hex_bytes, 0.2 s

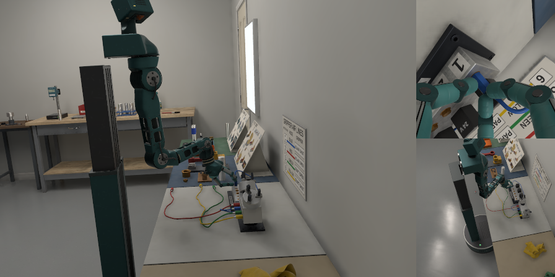R 96 570 1691, 79 61 12, 59 -79 17, 10, tips 0 -20 151, 9 5 147, -9 5 149. Base. Camera 646, -1 20 98, 100 6 0

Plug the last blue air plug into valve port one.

7FE7BF832800800800FFA800800800800800800800800800800800800
